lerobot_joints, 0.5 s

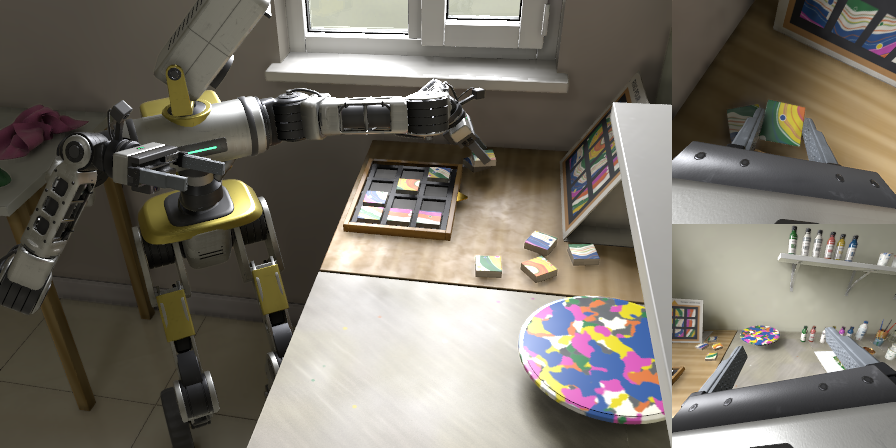R joints 64 31 -24 130 -121 68 9, 432 -43 401, 65 76 -7, 74 -60 31, 110. L joints 102 46 96 109 127 74 -97, 45 710 72, 22 58 -79, 93 -36 -1, 53. Torso joints 287. Base. Camera 1419 -150 946, -79 26 -56, 35 94 -6
{"right_j1.pos": 63.7, "right_j2.pos": 31.3, "right_j3.pos": -23.9, "right_j4.pos": 130.2, "right_j5.pos": -121.5, "right_j6.pos": 68.1, "right_j7.pos": 8.8, "right_grip.pos": 100, "left_j1.pos": 101.8, "left_j2.pos": 46.1, "left_j3.pos": 96.4, "left_j4.pos": 108.8, "left_j5.pos": 126.7, "left_j6.pos": 73.8, "left_j7.pos": -97.1, "left_grip.pos": 48, "t1.pos": 287.3, "forward.pos": 0.0, "left.pos": 0.0, "turn_left.pos": 0.0}

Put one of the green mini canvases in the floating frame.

{"right_j1.pos": 63.7, "right_j2.pos": 31.3, "right_j3.pos": -23.9, "right_j4.pos": 130.3, "right_j5.pos": -121.5, "right_j6.pos": 68.1, "right_j7.pos": 8.8, "right_grip.pos": 100, "left_j1.pos": 102.3, "left_j2.pos": 52.7, "left_j3.pos": 94.6, "left_j4.pos": 127.5, "left_j5.pos": 125.2, "left_j6.pos": 94.3, "left_j7.pos": -123.3, "left_grip.pos": 46, "t1.pos": 287.6, "forward.pos": -0.2, "left.pos": 0.0, "turn_left.pos": 0.0}
